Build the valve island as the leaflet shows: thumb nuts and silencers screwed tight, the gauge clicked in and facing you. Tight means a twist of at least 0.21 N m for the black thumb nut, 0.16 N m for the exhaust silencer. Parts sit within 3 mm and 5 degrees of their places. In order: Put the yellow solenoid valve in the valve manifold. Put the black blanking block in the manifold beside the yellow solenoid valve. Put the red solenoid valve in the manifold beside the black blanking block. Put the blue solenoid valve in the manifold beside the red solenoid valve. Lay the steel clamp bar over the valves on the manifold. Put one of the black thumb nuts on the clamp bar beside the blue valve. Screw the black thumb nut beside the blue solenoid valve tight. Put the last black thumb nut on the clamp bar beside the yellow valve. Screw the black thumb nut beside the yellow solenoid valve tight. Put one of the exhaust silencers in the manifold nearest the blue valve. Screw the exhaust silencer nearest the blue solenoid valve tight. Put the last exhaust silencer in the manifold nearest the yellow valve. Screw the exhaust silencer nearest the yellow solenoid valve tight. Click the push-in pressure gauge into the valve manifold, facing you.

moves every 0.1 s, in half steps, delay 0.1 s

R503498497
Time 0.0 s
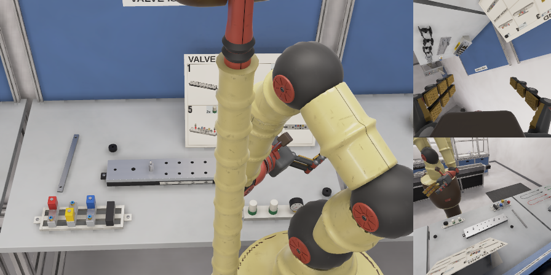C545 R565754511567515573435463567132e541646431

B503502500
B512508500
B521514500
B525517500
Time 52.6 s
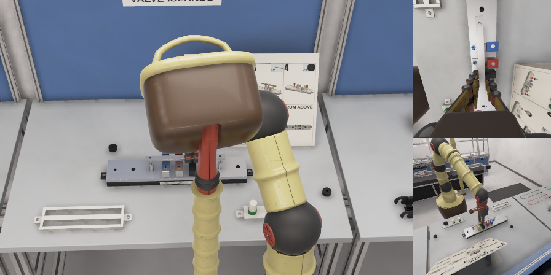C545 R492820549500600500495500600015e529700464

hold
hold
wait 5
R503496500
R504498501499502502500
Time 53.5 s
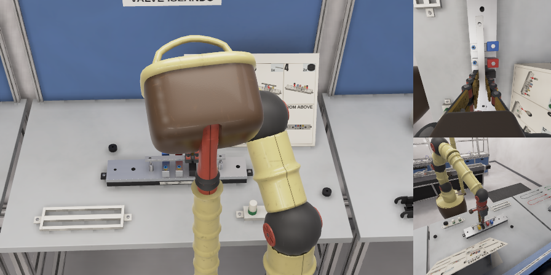C545 R492820549500600500495500600015e529701464

R504502501
R504504501
R503506500
R503506497
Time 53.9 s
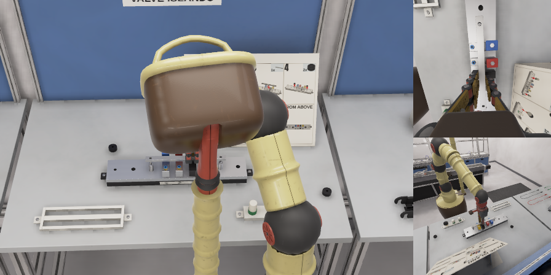C545 R492822550500600499496501600015e529701465

R503508497
R504508498
R503508500
R501506498
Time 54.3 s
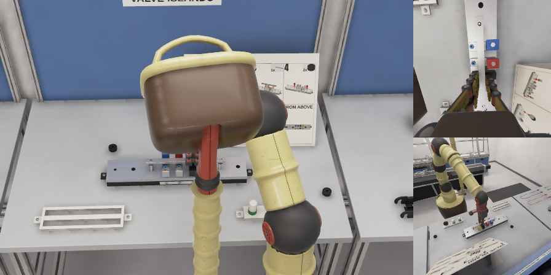C545 R492824549500600499496501600015e528702466

R501506498
R503508497
R503508497
R501496498500500500500
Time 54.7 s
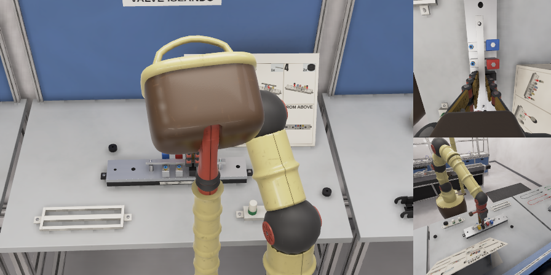C545 R492825549499600500496500600015e528702466

hold
hold
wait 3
R503498497501500498514
R504498498500500497507
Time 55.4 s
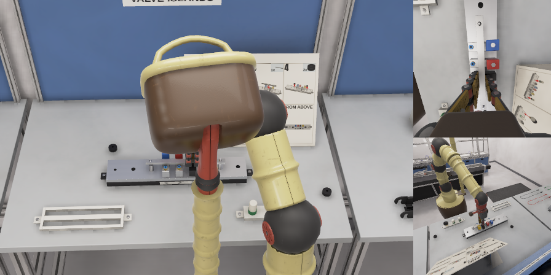C545 R492825550499600500496500600015e528702466

hold
hold
hold
hold
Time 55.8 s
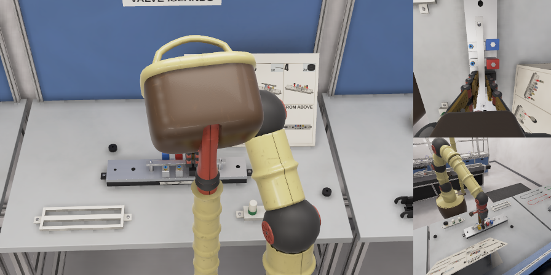C545 R492825550500600499496501600023e528702467

R503496497
hold
hold
R501488498
R501474498
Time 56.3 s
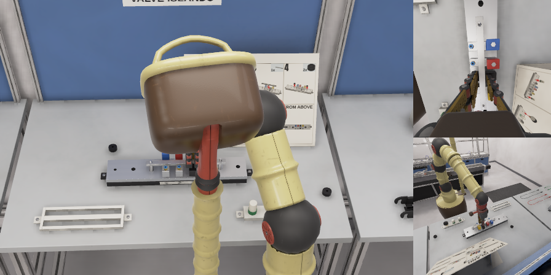C545 R492825549500600499496501600023e528702466

R498446499503498503500
R494424500506492505523
R474420509515478507500
R449436520522462511500
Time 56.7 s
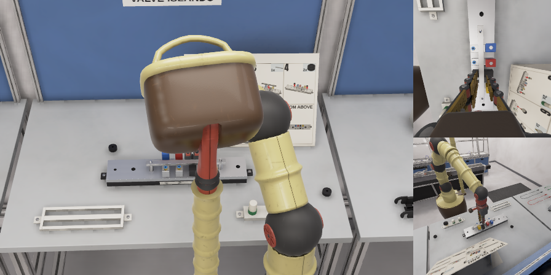C545 R490812550497600504489495599023e531698460

R419470534529450512500
R399500543532446509500
R385524547529446503500
R382530547523446498500
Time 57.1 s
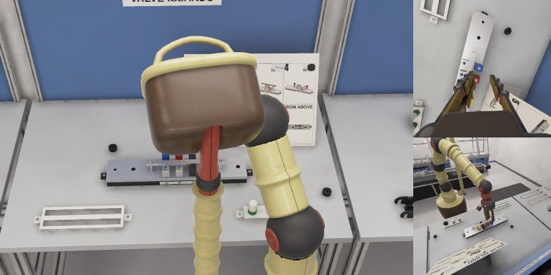C545 R470810559487597521455475586046e526700461

R383532545514444493500
R384530544505444488500
R391528542497448485500
R397528539491450482500
